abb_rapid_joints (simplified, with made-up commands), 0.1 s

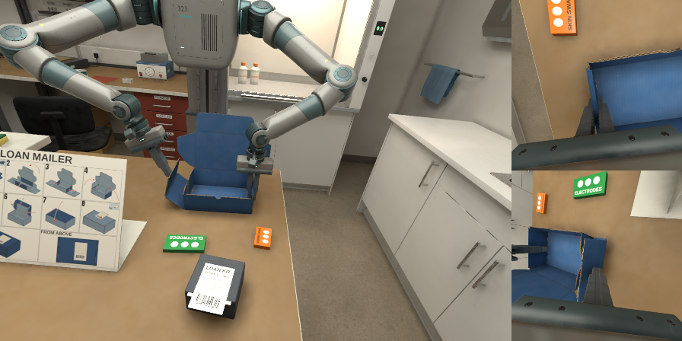R joints 69 37 -109 113 -117 43 83, 463 -61 884, 0 43 -90, -1 -90 -43, 0. L joints 61 45 -106 107 -123 64 72, 467 252 804, 0 0 -100, 0 -100 0, 8. Torso joints 878. Base. Camera 1228 205 1388, -85 6 -52, 1 100 9
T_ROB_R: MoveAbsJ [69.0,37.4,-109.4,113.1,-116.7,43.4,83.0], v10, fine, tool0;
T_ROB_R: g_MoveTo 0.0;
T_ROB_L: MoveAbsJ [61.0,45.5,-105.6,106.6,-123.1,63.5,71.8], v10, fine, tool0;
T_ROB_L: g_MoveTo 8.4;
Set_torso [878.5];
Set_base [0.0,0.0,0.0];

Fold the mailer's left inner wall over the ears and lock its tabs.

T_ROB_R: MoveAbsJ [66.5,38.1,-108.7,110.7,-114.8,36.3,78.4], v100, fine, tool0;
T_ROB_R: g_MoveTo 40.0;
T_ROB_L: MoveAbsJ [60.6,45.0,-105.7,105.7,-123.3,63.1,71.6], v40, fine, tool0;
T_ROB_L: g_MoveTo 4.6;
Set_base [0.0,0.1,0.0];
